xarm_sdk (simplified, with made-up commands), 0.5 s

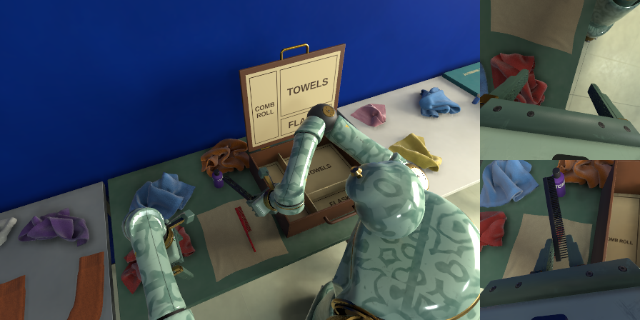R 517 -2 143, 63 -15 -76, -22 -97 0, 23. L 579 276 176, -16 -16 -97, -82 57 4, 110. Base. Camera 252 423 924, 39 -53 -75, -84 -55 -5
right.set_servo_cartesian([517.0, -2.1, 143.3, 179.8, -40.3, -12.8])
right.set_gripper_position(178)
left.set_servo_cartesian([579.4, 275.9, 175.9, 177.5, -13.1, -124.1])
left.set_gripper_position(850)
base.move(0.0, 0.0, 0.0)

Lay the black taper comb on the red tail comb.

right.set_servo_cartesian([487.2, 70.1, 106.8, 180.3, -40.3, -30.1])
right.set_gripper_position(125)
left.set_servo_cartesian([579.4, 275.5, 176.5, 177.6, -13.1, -124.2])
base.move(0.1, -0.1, 0.0)
